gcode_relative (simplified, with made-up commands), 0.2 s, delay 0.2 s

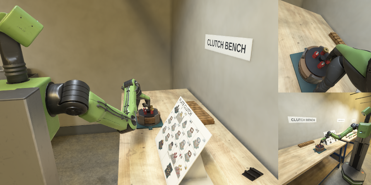R 606 -446 115, 1 1 -100, 59 -81 -1, 68, tips 15 -12 123, 12 98 126, 6 44 74, -10 40 66. Base. Camera -617 -366 646, 95 -5 -32, -6 -100 -5

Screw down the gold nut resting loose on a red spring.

G91 G1 X7.4 Y-28.4 Z6.7 A-0.6 B0.3 C-1.3 S73.1
M100 (index) 2.2 -7.6 2.8
